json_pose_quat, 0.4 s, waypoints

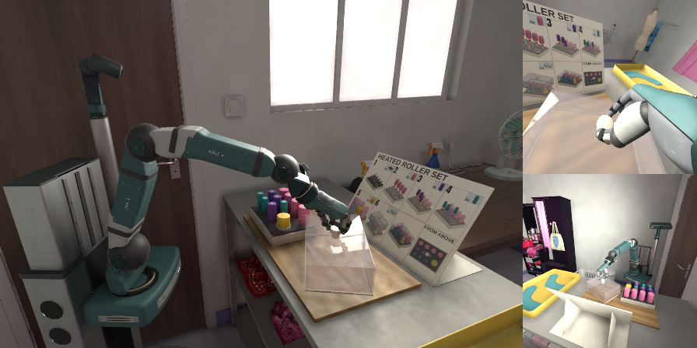R 660 14 144, 20 35 -92, 87 -49 0, 14, tips 16 27 124, 15 67 125, 6 45 63. Base. Camera 501 -704 550, -6 95 -32, 100 5 -2
{"arm": {"position": [0.660, 0.014, 0.144], "rotation": [0.103, -0.846, -0.492, -0.175], "gripper": 0.014, "thumb": [0.016, 0.027, 0.124], "index": [0.015, 0.067, 0.125], "middle": [0.006, 0.045, 0.063]}, "base": [0.000, 0.000, 0.000]}

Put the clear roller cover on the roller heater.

{"arm": {"position": [0.660, 0.014, 0.148], "rotation": [0.098, -0.840, -0.509, -0.159], "gripper": 0.000, "thumb": [0.017, 0.039, 0.121], "index": [0.016, 0.056, 0.122]}}
